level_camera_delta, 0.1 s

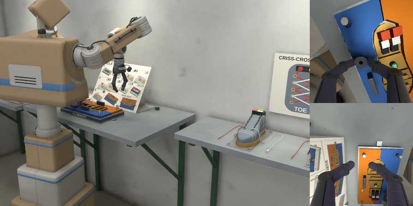R -200 431 1787, 0 100 0, -62 0 -78, 30, tips 0 -23 146, 0 24 146. L -464 531 1801, 0 100 1, 81 0 59, 22, tips 0 19 145, 0 -20 146. Base. Camera 593, 0 28 96, 100 0 0

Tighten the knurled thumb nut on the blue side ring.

R500500500500500500500t500500500i500500500 L499500501500557500485t500481492i500529486 B500500500
